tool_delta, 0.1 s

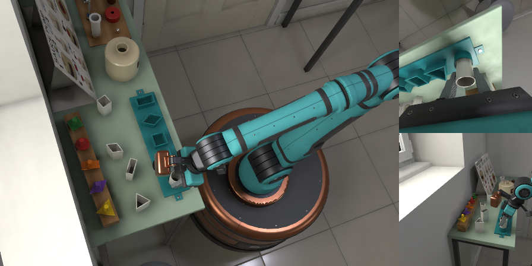R 139 1335 401, -37 92 -8, 19 -1 -98, 37. Camera 1401, 15 91 38, 99 -16 0

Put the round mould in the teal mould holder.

R499500500500500500521
